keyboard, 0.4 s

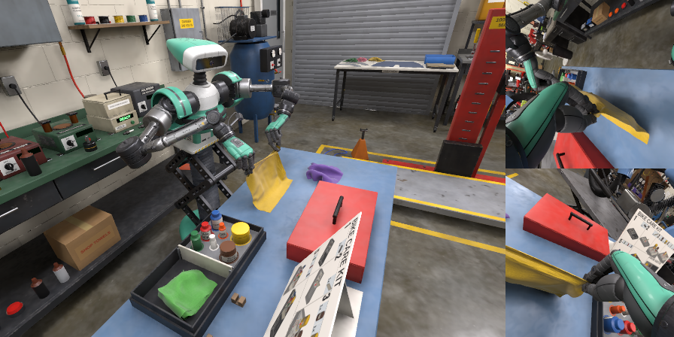R -42 487 843, 9 100 0, 75 -7 -65, 0, tips 16 43 125, 24 51 126, 6 45 123, -10 43 56, -22 42 51. L 81 486 1028, 19 93 -32, 89 -2 46, 0, tips 14 -45 124, 25 -50 125, 7 -51 127, -10 -43 56, -22 -41 51. Base. Camera 663, -3 49 87, 100 5 0

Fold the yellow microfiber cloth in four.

R> a29 f25 w19 L> a28 f24 w20 i3 j4
